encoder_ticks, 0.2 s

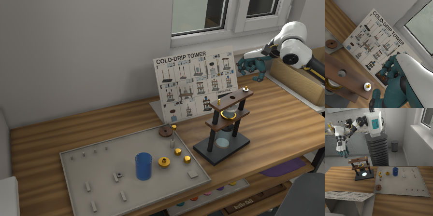R joints 17 60 125 48 -93 39, 451 -403 304, 0 0 -100, 98 -21 0, 19, tips 17 23 106, 17 71 108, 6 43 74, -10 40 66, -21 39 60. Torso joints 372. Base. Camera 138 507 825, 49 -63 -60, -77 -64 4
2244,2731,3471,2592,994,2495,19,17,23,106,17,71,108,6,43,74,-10,40,66,-21,39,60,372,0,0,2048

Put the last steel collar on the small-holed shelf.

2259,2704,3474,2576,967,2484,19,17,23,106,17,71,108,6,43,73,-10,40,65,-21,39,60,372,6,13,2069
